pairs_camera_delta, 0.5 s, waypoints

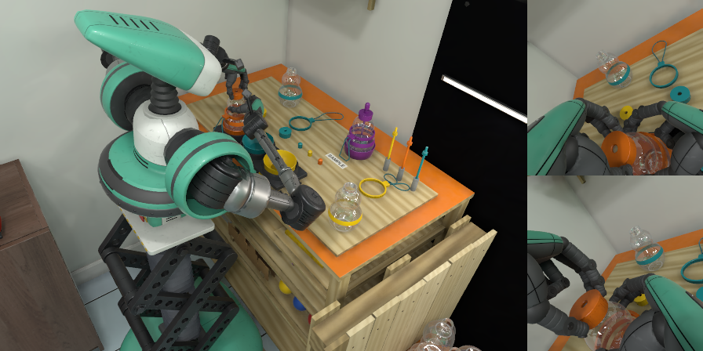R -86 -248 1541, -67 -20 71, 71 -46 54, 58, tips 16 10 124, 24 82 125, 7 85 125, -10 43 56, -22 42 51. L -93 -285 1517, -2 75 66, -60 52 -61, 37, tips 16 -21 124, 24 -72 125, 5 -73 125, -9 -40 61, -21 -40 55. Base. Camera 1848, 2 -75 -66

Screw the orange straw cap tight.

R: position x=-1 y=+0 z=+0 rotation rx=+0.1 ry=+0.0 rz=-0.1 grip=-15 thumb thumb_x=+2 thumb_y=+35 thumb_z=-8 index index_x=-2 index_y=-19 index_z=-3 middle middle_x=-1 middle_y=-17 middle_z=-4 ring ring_x=+0 ring_y=-1 ring_z=+1 little little_x=+0 little_y=+0 little_z=+0 | L: position x=-1 y=+2 z=+0 rotation rx=-1.1 ry=+44.7 rz=+39.4 grip=-15 thumb thumb_x=+3 thumb_y=-34 thumb_z=-12 index index_x=-2 index_y=+17 index_z=-5 middle middle_x=+0 middle_y=+18 middle_z=-6 ring ring_x=-1 ring_y=-1 ring_z=-3 little little_x=+0 little_y=-1 little_z=-3 | base forward=+0 left=+0 turn_left=+0.0
